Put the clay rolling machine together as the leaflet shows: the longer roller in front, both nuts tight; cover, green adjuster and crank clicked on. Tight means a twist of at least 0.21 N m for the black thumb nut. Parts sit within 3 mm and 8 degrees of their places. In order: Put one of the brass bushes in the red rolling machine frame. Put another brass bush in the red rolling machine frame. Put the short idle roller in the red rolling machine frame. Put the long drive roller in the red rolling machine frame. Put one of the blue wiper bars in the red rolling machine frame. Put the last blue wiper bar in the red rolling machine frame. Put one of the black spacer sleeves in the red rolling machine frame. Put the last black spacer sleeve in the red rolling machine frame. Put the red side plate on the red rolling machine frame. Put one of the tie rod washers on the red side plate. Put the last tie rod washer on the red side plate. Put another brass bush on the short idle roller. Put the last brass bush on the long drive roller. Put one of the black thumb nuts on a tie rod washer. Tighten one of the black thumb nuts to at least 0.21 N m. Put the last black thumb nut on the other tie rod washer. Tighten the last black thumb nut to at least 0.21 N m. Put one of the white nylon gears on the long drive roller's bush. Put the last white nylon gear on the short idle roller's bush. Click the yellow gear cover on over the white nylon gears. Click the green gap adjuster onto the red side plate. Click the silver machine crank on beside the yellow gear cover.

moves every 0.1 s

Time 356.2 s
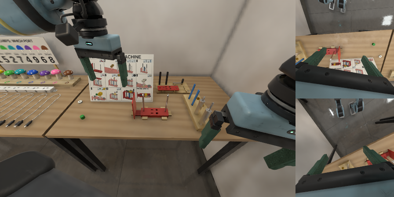C541 R543558271501600499405501532110e614516245 L467544320500600500405500532110e396512301

hold
R500498500e500504503 L500498500e501503503
R500492500e499509508 L500492499e503508508
R500486500e498508510 L500485500e505506510
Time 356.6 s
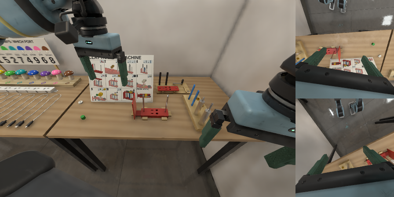C541 R544557271501600499405501532110e614520247 L467543321500600500405500532110e397516303

R500480500e497503510 L500480500501500500500e506501509
R500475499501500500500e495497508 L500475499e507496507
R500475499e495493506 L500475499e507493505
R500479500e496491503 L500478500e505490503
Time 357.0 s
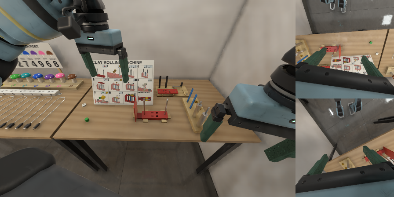C541 R544556274501600500405500532110e613529253 L468542323501600501405500532110e400524309

R500478500e496488502 L500478500e503485500
R500480500500500499500e496487501 L500480500e501483498
R500480499e496487500 L500480499501500500500e501482497
R500481499e497488499 L500481499e500482496
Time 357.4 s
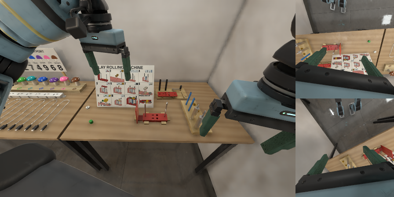C541 R546556277501600500405501532110e613532257 L469542326501600502405500532110e403526312

R500485500e498490498 L500484499e500484497
R500483500501500500500e497488497 L500483500e500482496
R500480500e496486496 L500481500e500480495
R500482500e496487495 L500482500e501481494
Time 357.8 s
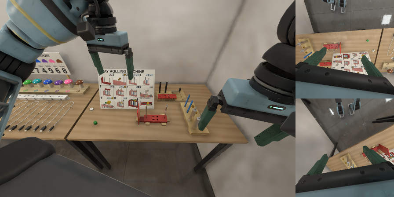C541 R547558282501600501405501532110e613537261 L471544331501600502405500532110e405528315

R500482501e495487494 L500482501e501480493
R501487501499500500500e496489492 L500487501499500500500e500482492
R501494501498500501500e498493492 L501495502e500488494
R500501502e499499496 L501502502499500500500
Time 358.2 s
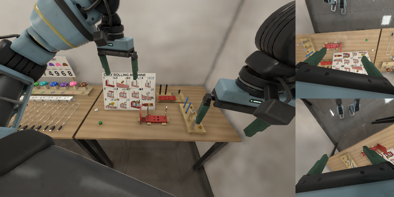C541 R550563290500600500405501532110e614542265 L474549339501600501405500532110e407530319

R500503501499500500500 L500504501
hold
hold
L500497499500500500500
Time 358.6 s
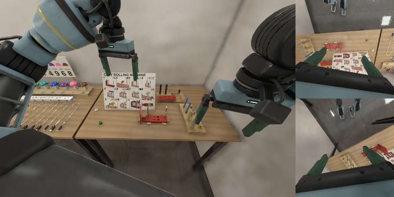C541 R550564290501600499405501532110e614542265 L473550339501600500405500532110e407530319

B501501500
B506504502
B516511506
B526518509
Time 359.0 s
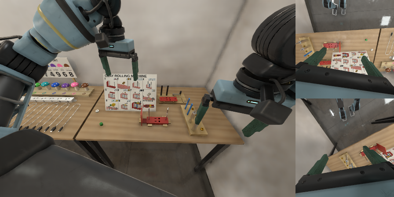C541 R550563290501600500405501531110e614543264 L473549339500600501405500532110e407530319

L498502506 B535524512
B542529514
B546533516
B547534517
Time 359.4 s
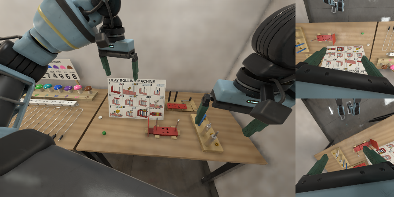C541 R550564290501600499405501531110e615542261 L473550339500600500405500532110e409530317

B546532516
B543530515
B537526513
B530521511
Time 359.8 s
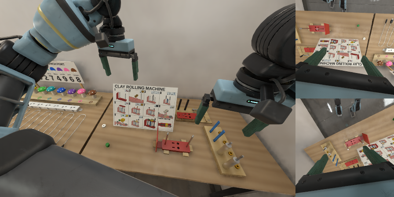C542 R550564289501600499405501532110e614542261 L473550339501600500405501532110e408530317

B520514507
B510507503
hold
hold
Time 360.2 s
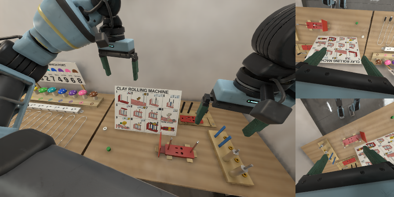C541 R550563290501600499405501532110e614542265 L474550339501600500405501532110e407530319

hold
hold
hold
hold
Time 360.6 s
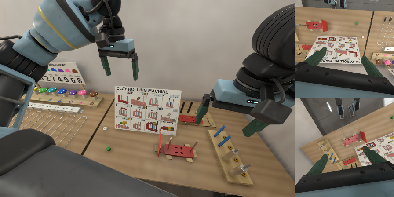C541 R550564290501600499405501532110e614542264 L474550339501600500405500532110e407530319

hold
R502501500500500500460
R508506503500503500460e508498492
R517513506500507500460e516495483
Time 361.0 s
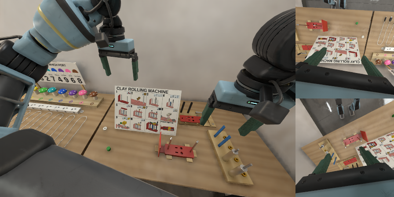C541 R552566290501600499406501535081e615542263 L474550339501600500405501532110e407530319

R529521509500510500460e524494473
R538528511501513500462e527492466
R543533513501515500500e526494464
R545535515501516500500e521505469 L500500500
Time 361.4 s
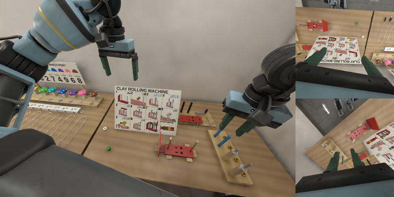C541 R569579296501600499415501553036e626540250 L473550339501600500405500532110e407530319

R546535515501516500500e517515475
R546537515500516500500e514519478
R546537514500516500500e511518481
R546536514501516500500e509515482
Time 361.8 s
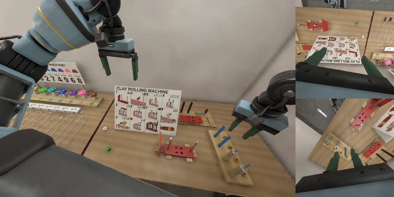C541 R590595302500600499431501572036e632546240 L473550339501600500405501532110e407530319

R545539514501516500500
R544538514501516500500
R542539514500515500500
R541540513500514500500
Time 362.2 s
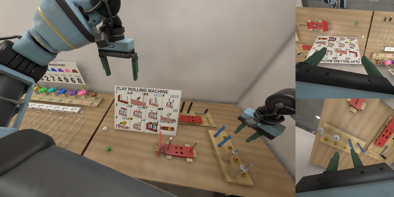C541 R609612307499600499450500587036e634554235 L473550339501600500405500532110e407530319

R535539511501512499500
R526537509501509499500
R514537505501505500500
R503537502
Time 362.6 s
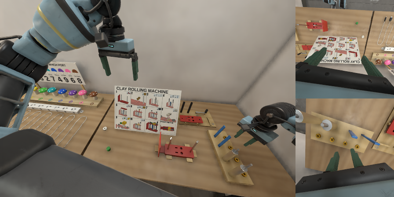C541 R619629310500600500460500592036e633560235 L473550339501600500405500532110e407530319

R499532501
R499526501
R500518501
R499512500
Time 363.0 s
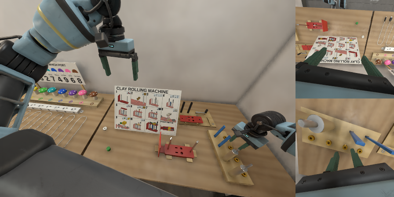C541 R619640310500600500460500592036e632565237 L473550339501600500405500532110e407530319

R499505500
hold
hold
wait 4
R500510500
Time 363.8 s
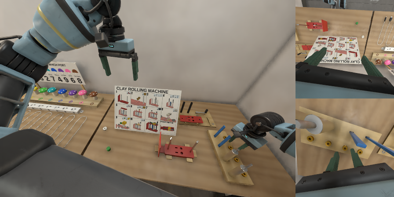C541 R618640310500600500460500592036e632566237 L473550339501600500405500532110e407530319

R500520501499501500500
R499523501
R500519501
R500512500
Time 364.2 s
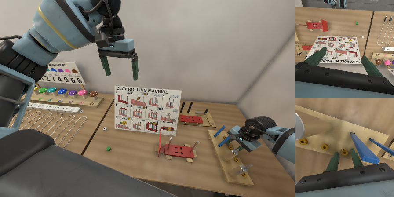C541 R618649310500600499461501592036e630570239 L473550339501600500405500532110e407530319

hold
hold
hold
R500500499
R500500499500500500473
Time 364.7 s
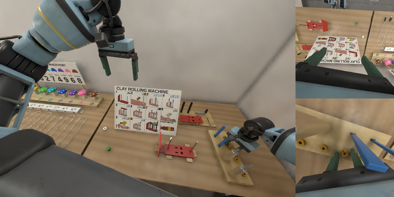C541 R618650310500600500460500592036e630570239 L473550339501600500405500532110e407530319

hold
hold
hold
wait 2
R500499500
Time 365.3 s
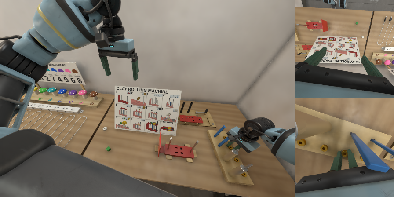C541 R618650310500600500460500592018e630570239 L473550339501600500405500532110e407530319

R500490500
R500478500
R499466498
R497457496500499500500
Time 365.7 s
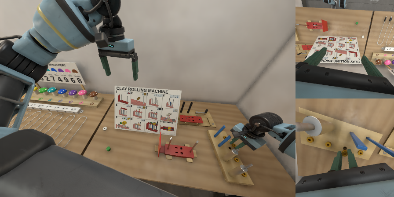C541 R618639310500600500460500592018e631566237 L473550339501600500405500532110e407530319

R493449491500498500500
R487445484500497500500
R479448477499496500500
R471457470499494500500
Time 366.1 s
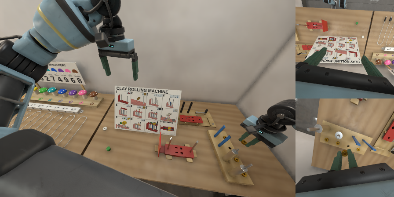C541 R610616302500600500455500590018e635558230 L473550339501600500405501532110e407530319

R462470467499491500500
R454483467499490500500e503492492
R448497473499489500500e499497504
R443509482500488501500e494505518
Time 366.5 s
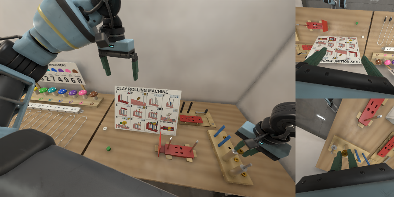C541 R590610289501600500442500581018e637554227 L473550339501600500405500532110e407530319

R441519493500488501500e488511532
R443524503499489501500
R447527513500490501500
R450530520500491500500
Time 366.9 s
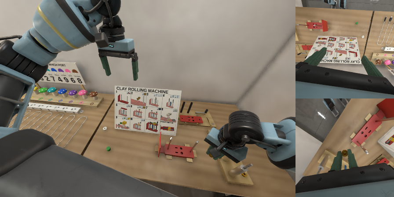C541 R565621292500600500429500571018e629561244 L473550339500600500405500532110e407530319

R454530524500491500500
R460529526501492500500
R469525523501494501500
R478520518501496501500
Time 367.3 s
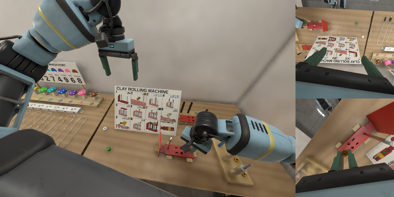C541 R549633302500600500422500562018e615569260 L473550339501600500405500532110e407530319

R489513511501498500500
R495508506500499500500
R498504503
hold
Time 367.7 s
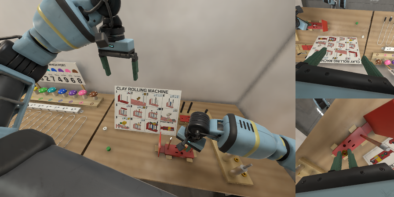C541 R547636305500600500421500561018e611571263 L473550339501600500405500532110e407530319

hold
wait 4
R501511499
R501523499
R501526499
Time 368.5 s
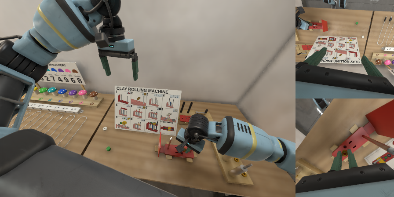C541 R547642304500600500421500561018e611574263 L473550339501600500405500532110e407530319

R501521500
R500513500
hold
hold
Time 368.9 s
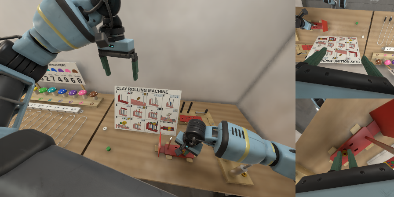C541 R547647304500600500421500561018e610577262 L473550339501600500405500532110e407530319

R500500499
hold
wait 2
R500501500
R500503500
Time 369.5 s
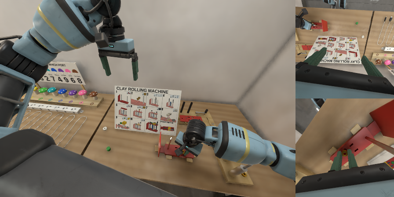C541 R547648304500600500421500561018e610577262 L473550339501600500405500532110e407530319

R500504500
R500504500
R499504501
R499504501
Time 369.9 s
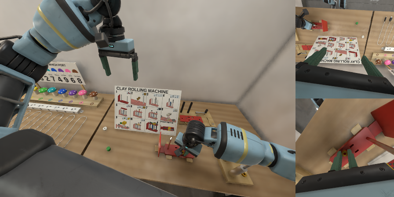C541 R547649304500600500421500561018e609578262 L473550339501600500405500532110e407530319

R500504500
R501504500
R501504500
R500504500
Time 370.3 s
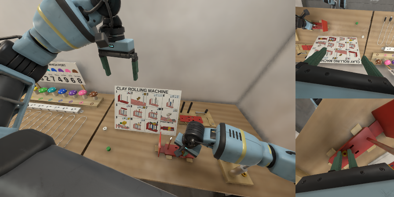C541 R547651304500600500421500561018e609579262 L473550339501600500405500532110e407530319

R500504500
R500500500
hold
hold
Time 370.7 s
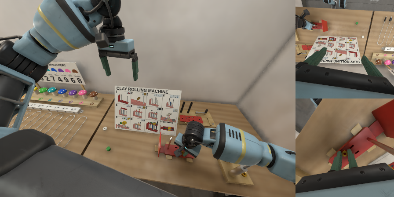C541 R547651304500600500421500561018e609579262 L473550339500600500405500532110e407530319

hold
hold
hold
R500500500500500500510
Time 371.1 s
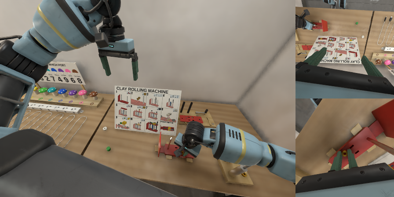C541 R547651304500600500421500561019e609579262 L473550339501600500405500532110e407530319

hold
hold
hold
R500499499
R500491499
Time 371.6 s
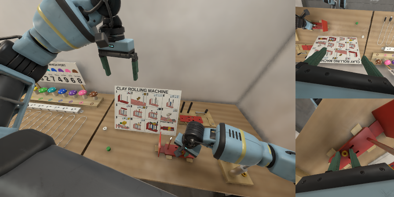C541 R547651304500600500421500561028e609579262 L473550339501600500405500532110e407530319

R501481500
R501470501
R500460500500500500508
R503451501
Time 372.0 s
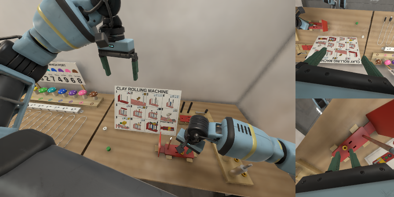C541 R547638304500600500421500561033e611573263 L473550339501600500405500532110e407530319

R507445502500501500500
R514444503499503500500
R521444506499504500500
R530450509500506500500
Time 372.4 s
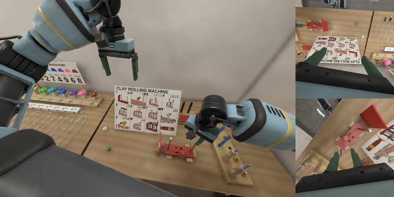C541 R553613306500600500424500564036e616560261 L473550339501600500405501532110e407530319

R539457511500508500500
R546467513499509500500
R552475515499510500500
R555487516500511500500
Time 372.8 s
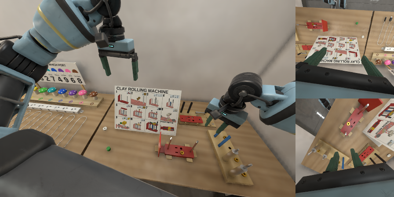C541 R573598312500600500433500574036e623552254 L473550339501600500405501532110e407530319

R558497518500511500500
R557509517500511500500
R554519516500511499500e506503490
R550530515500510499500
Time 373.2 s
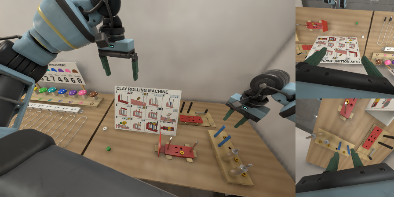C541 R598601319500600499447500585036e627553248 L473550339501600500405500532110e407530319

R545537514501509499500
R538547512500507500500
R530551510500506500500
R521554508501505499500
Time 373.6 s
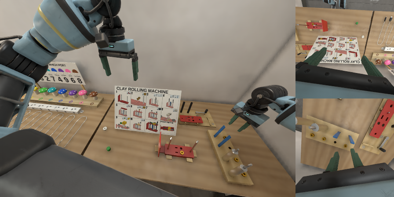C541 R615620324499600499457500590036e627560248 L473550339501600500405500532110e407530319

R514552505501503499500
R508543503
R503531502
R500521501
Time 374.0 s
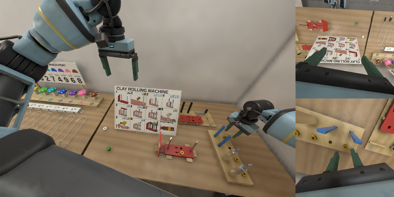C541 R620638326500600500459500591036e624568250 L473550339501600500405500532110e407530319

R499514500
R500507500
hold
hold
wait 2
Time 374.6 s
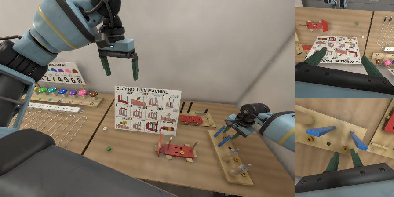C541 R620642326500600500459500591036e623570251 L473550339501600500405500532110e407530319

hold
hold
R500509500500501500500
R500518501
R499521501
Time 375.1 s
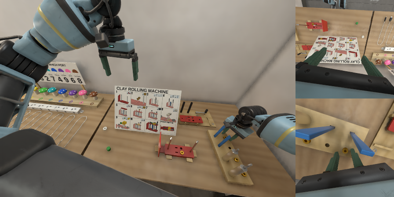C541 R620647326500600500460500592036e622571251 L473550339501600500405500532110e407530319

R499517501
R500509500
hold
R500500500
hold
R500500500500500500473
